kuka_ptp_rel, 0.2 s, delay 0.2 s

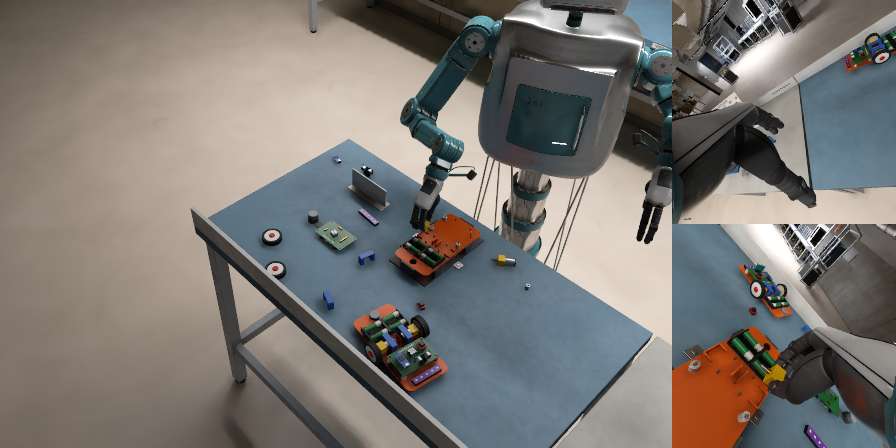R joints 10 29 -24 119 1 -85 48, 434 -246 100, 3 -1 -100, 96 -29 3, 18, tips 16 30 124, 24 63 125, 6 62 125. L joints 45 38 -15 122 41 -110 32, 467 279 327, 0 0 -100, -100 0 0, 96, tips 15 12 123, 21 -106 124, 4 -106 125. Torso joints 430. Base. Camera 1770 42 1389, -67 -28 -69, -38 92 0

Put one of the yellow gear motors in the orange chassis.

R: PTP_REL {A1 2.36, A2 -4.35, A3 -3.78, A4 -5.06, A5 -4.34, A6 -0.83, A7 4.03}
R: GRIP(2.6)
